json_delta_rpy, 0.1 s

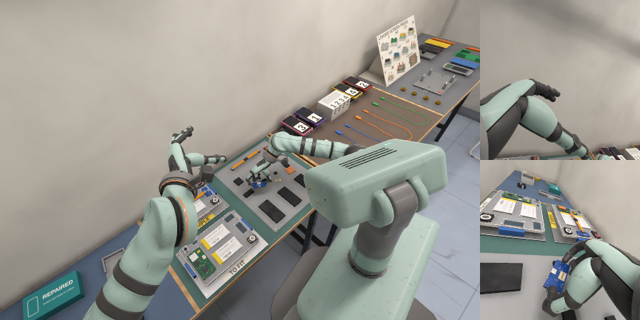R 479 -241 55, -29 29 -91, 69 72 1, 29, tips 12 12 91, 14 69 92, 5 37 53. L 392 45 563, 7 -93 -37, -97 2 -24, 81, tips 13 10 103, 18 -89 104, 3 -89 105. Base. Camera 58 286 942, 48 -49 -73, -76 -64 -7

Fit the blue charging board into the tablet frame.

{"right": {"position": {"x": -1.4, "y": 5.8, "z": 0.4}, "rotation": {"roll": 0.1, "pitch": -0.1, "yaw": 4.0}, "grip": 0.17}}
